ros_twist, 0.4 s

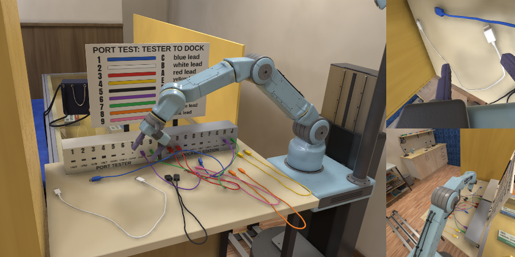R 806 20 133, 61 -1 -79, -79 -6 -61, 72. Base. Camera 1057 973 599, -39 -84 -38, -91 41 5

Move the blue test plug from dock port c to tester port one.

twist: {linear: {x: 0.175, y: -0.037, z: -0.004}, angular: {x: 0.07, y: -0.36, z: -0.10}}
gripper: {position: 0.072}
cmd_vel: {linear: {x: 0.000, y: 0.000}, angular: {z: 0.000}}
